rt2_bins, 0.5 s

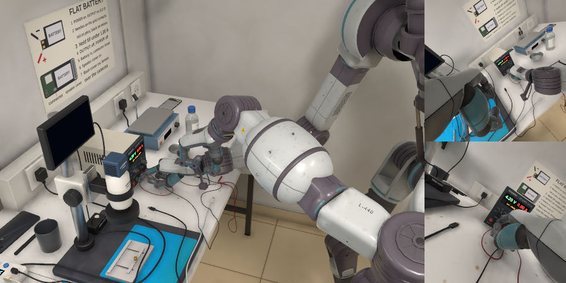R 730 -270 -5, 39 -25 -88, 74 -49 47, 0, tips 45 96 117, 40 129 152, 7 50 80. L 645 -21 225, 0 -1 -100, -73 69 -1, 12, tips 24 -36 134, 26 -81 135, 9 -55 92. Base. Camera 842 832 872, -22 -82 -53, -97 26 0

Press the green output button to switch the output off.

0 128 149 127 128 128 128 255 128 128 128 127 129 128 128 128 128 128 128 128 128 128 128 230 128 128 128 128 128 128 128 128 128 128 128 128
